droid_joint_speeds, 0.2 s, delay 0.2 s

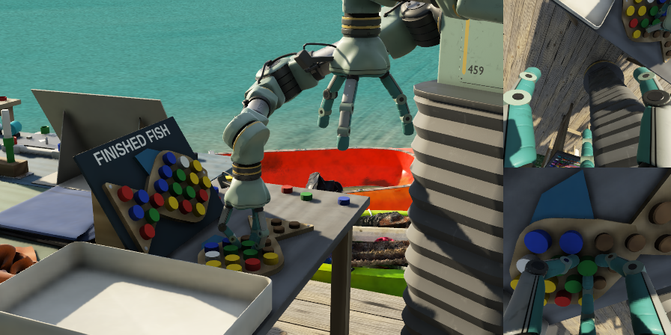R joints 48 53 -70 99 -145 96 43, 447 -328 27, -1 0 -100, -88 48 0, 28, tips 0 -22 145, 19 11 146, -18 12 146. L joints 100 13 -86 97 -119 117 -44, 454 -8 339, 0 0 -100, 0 -100 0, 142, tips 0 82 147, 71 -41 147, -71 -41 147. Torso joints 476. Base. Camera 1198 738 601, -56 -78 -30, -81 58 -1

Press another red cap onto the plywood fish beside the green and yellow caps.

[-0.01, 0.28, 0.06, 0.25, 0.10, 0.02, -0.04, 0.70, 0.000, -0.006, 0.001, 0.000, 0.000, 0.000, 0.000, 0.000, 0.000, 0.00, 0.00, 0.00, 0.00, 0.00, 0.00, 0.00, 0.00, 0.000, 0.000, 0.000, 0.000, 0.000, 0.000, 0.000, 0.000, 0.000, 0.000, 0.000, 0.000, 0.00]
